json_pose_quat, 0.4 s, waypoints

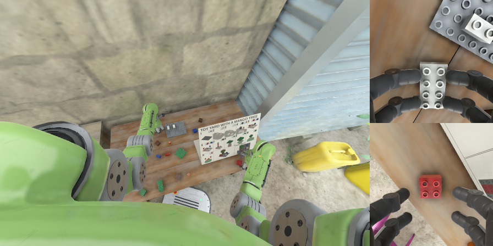R 414 -314 42, 0 0 -100, 100 -4 0, 54, tips 18 -35 146, 18 35 147, -18 35 147, -18 -35 147. L 520 355 18, 0 0 -100, -56 -83 0, 26, tips 19 23 130, 18 -19 130, -18 -20 130, -18 22 131. Base. Camera 101 19 893, 51 13 -85, 25 -97 0
{"right": {"position": [0.414, -0.314, 0.042], "rotation": [0.001, -0.722, -0.692, 0.001], "gripper": 0.054, "thumb": [0.018, -0.035, 0.146], "index": [0.018, 0.035, 0.147], "middle": [-0.018, 0.035, 0.147], "ring": [-0.018, -0.035, 0.147]}, "left": {"position": [0.520, 0.355, 0.018], "rotation": [0.001, 0.957, -0.291, -0.002], "gripper": 0.026, "thumb": [0.019, 0.023, 0.130], "index": [0.018, -0.019, 0.130], "middle": [-0.018, -0.020, 0.130], "ring": [-0.018, 0.022, 0.131]}, "base": [0.000, 0.000, 0.000]}

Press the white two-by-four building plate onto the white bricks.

{"right": {"position": [0.414, -0.315, 0.043], "rotation": [0.001, -0.722, -0.692, 0.000], "gripper": 0.055, "thumb": [0.018, -0.036, 0.147]}, "left": {"position": [0.553, 0.277, 0.056], "rotation": [-0.001, 0.882, -0.471, -0.001], "gripper": 0.011, "thumb": [0.019, 0.020, 0.128], "index": [0.018, -0.008, 0.125], "middle": [-0.018, -0.009, 0.125], "ring": [-0.018, 0.008, 0.125]}}
